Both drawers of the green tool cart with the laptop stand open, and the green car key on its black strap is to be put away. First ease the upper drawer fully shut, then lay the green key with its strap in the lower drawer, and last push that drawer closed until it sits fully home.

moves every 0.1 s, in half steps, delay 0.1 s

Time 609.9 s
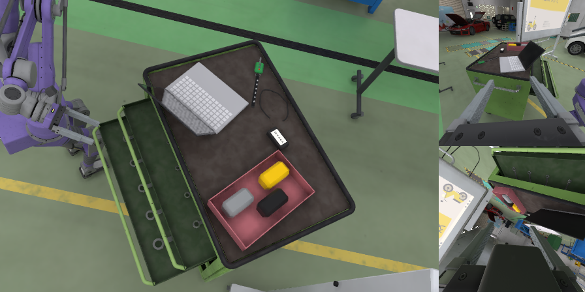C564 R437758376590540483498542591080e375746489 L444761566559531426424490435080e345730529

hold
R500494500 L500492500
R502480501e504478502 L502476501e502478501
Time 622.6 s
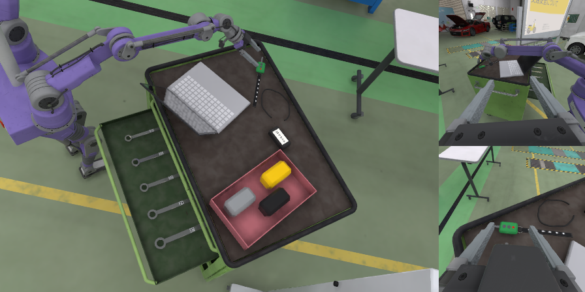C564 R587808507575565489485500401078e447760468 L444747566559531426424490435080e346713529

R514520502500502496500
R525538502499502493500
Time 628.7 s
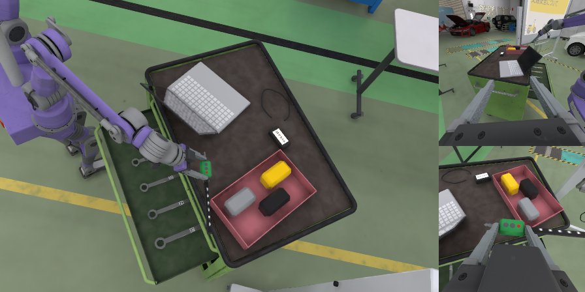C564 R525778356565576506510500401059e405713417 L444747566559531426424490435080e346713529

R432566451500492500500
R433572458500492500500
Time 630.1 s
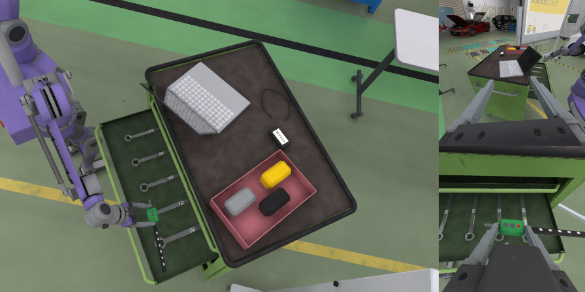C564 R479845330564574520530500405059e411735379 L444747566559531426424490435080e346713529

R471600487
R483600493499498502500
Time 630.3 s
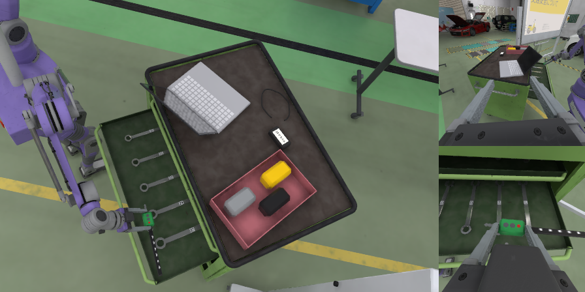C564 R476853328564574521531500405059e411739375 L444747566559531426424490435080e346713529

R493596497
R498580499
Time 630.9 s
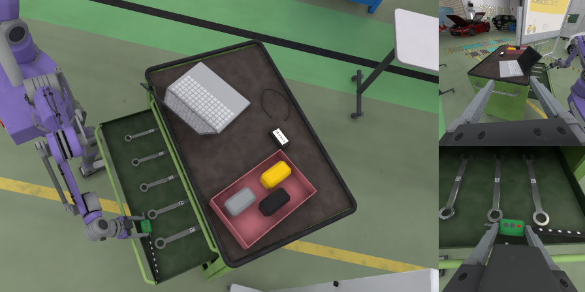C564 R474879328564574521532500405059e415759364 L444747566559531426424490435080e346713529

R500518500
hold
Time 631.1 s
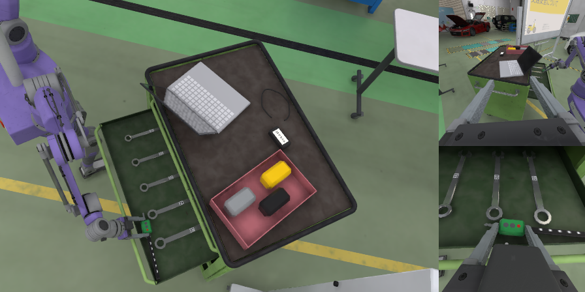C564 R474882328564574521532500405059e416762363 L444747566559531426424490435080e346713529

hold
R500502500500500500513
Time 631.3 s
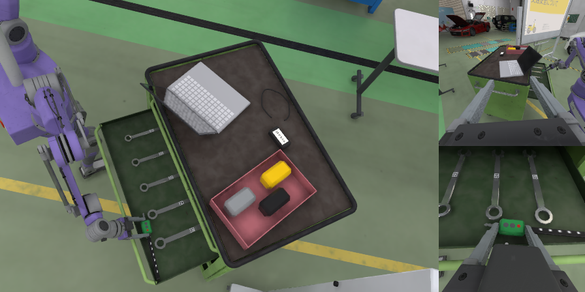C564 R474882328564574521532500405059e416762363 L444747566559531426424490435080e346713529

hold
hold
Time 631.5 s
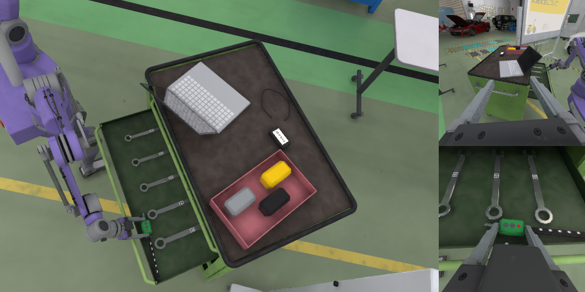C564 R474882328564574522532500405060e416762362 L444747566559531426424490435080e346713529

hold
R500498500
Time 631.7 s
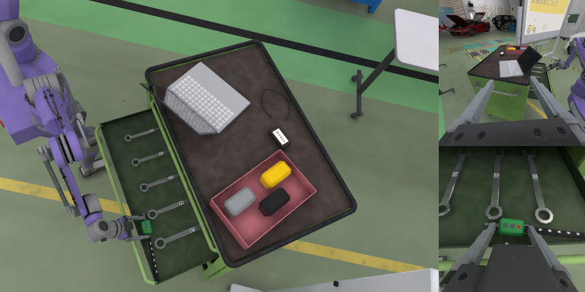C564 R474883328564574522532500405072e416762362 L444747565559531426424490435080e346713529

R500488500
R501474498
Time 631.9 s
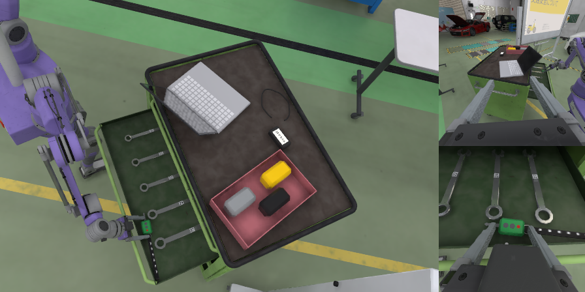C564 R474883328564574522532500405072e416762362 L444747566559531426424490435080e346713529

R497456497
R491446492500502500482
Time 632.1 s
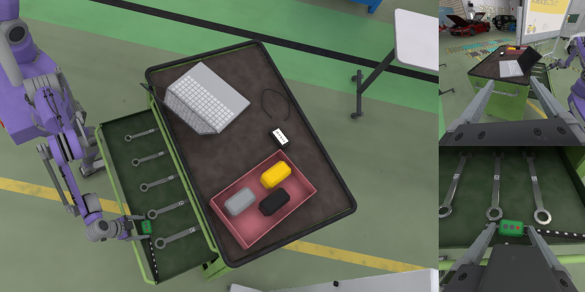C564 R474880327564574522532500405072e415760363 L444747565559531426424490435080e346713529

R472450470499508502500
R449462447499514502461
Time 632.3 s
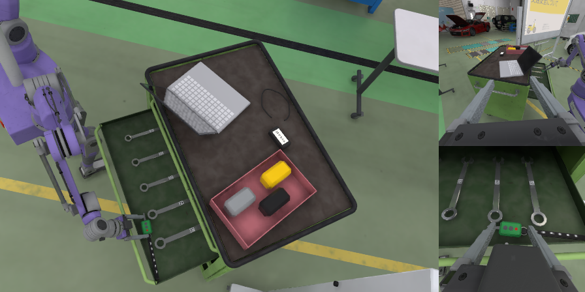C564 R473874327564574521531500405072e414755365 L444747566559531426424490435080e346713529

R436488431499520502500
R434514426499524502460
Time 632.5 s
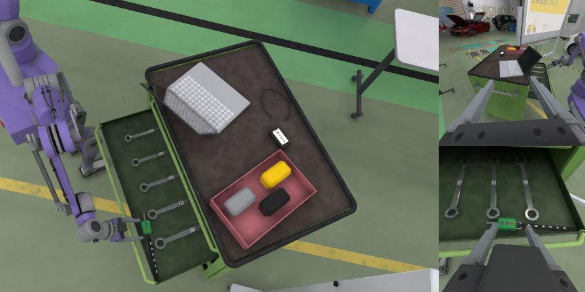C564 R468869321564575518526500404055e410751365 L444747566559531426424490435080e346713529

R442540427499524502472
R454560436501524503480
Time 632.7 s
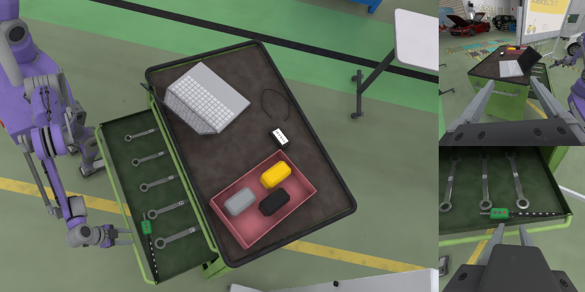C564 R459872311565575510515500401019e404755360 L444747566559531426424490435080e346713529

R472568453498522504500
R489568469498518504495 L500500500
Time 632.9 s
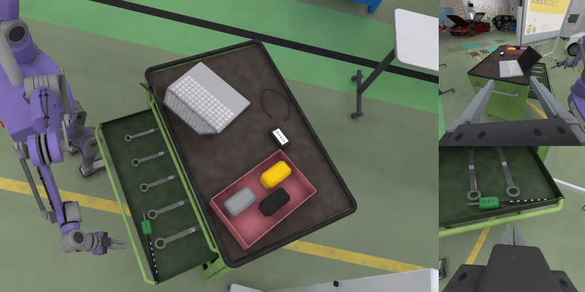C564 R455877305565576506509500400002e402758358 L444747566559531426424490435080e346713529

R500552485499512502500
R503534493499508502500
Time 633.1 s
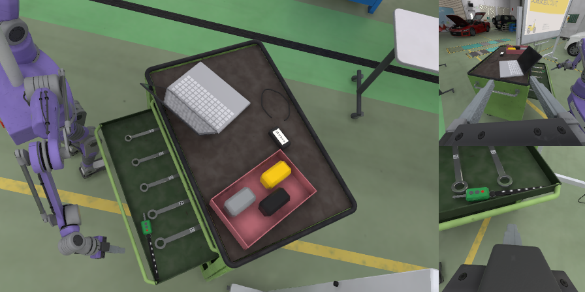C564 R453885302565576501501500400000e402765356 L444747565559531426424490435080e346713529

R502516496
hold
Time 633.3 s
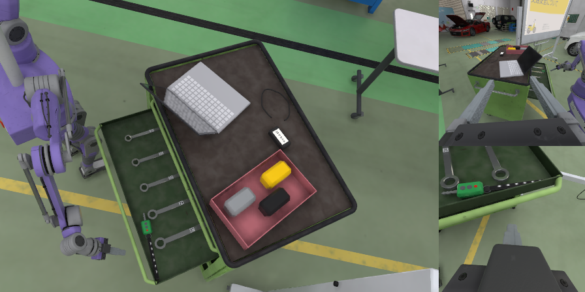C564 R454889301564577498498500400000e403768355 L444747566559531426424490435080e346713529

hold
R510498507
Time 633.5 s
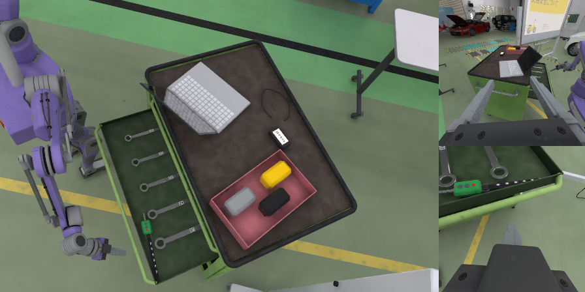C564 R454889301564577498498500400000e403768355 L444747566559531426424490435080e346713529

R521498511
R536498518501500498500
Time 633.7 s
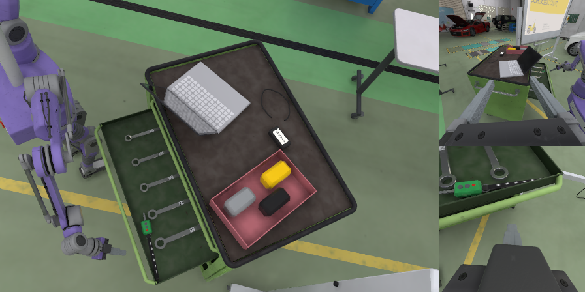C564 R455889301564577498498500400000e404768355 L444747566559531426424490435080e346713529

R545496522
R546496520
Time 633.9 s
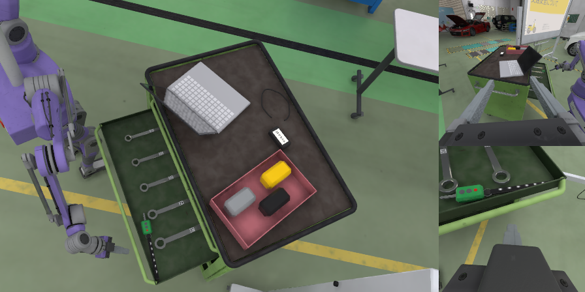C564 R460889304565576499498500400000e408767357 L444747566559531426424490435080e346713529

R546498520
R554500526501498498500
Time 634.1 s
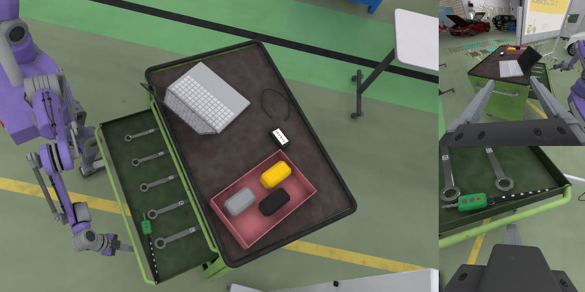C564 R464888305565576499498500400000e409767357 L444747566559531426424490435080e346713529

R569500532502496496500
R574498535500494496500
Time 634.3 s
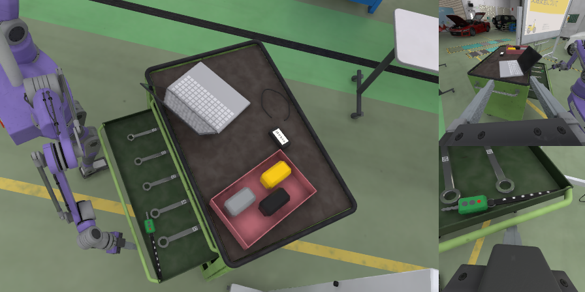C564 R469888308565576499498500400000e412767359 L444747565559531426424490435080e346713529

R575498537500494496500
R577498538502496496500
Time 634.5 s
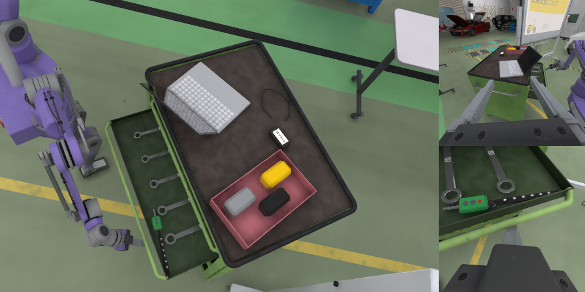C564 R479888312566575500501500400000e419768362 L444747566559531426424490435080e346713529

R577498538502496496500
R577498538500494496500
